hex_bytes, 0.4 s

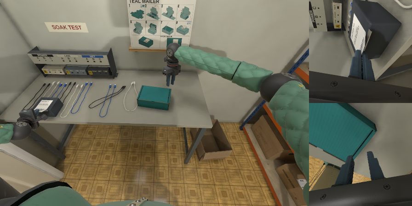R 105 580 690, -3 98 -17, 81 12 58, 28. L -707 647 505, -34 39 85, -2 91 -42, 0. Base. Head 10 48. Camera 738, 0 75 67, 100 0 0

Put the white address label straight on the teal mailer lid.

8017FC7FF800800800BED7D1608755800800800FFF800800800800800
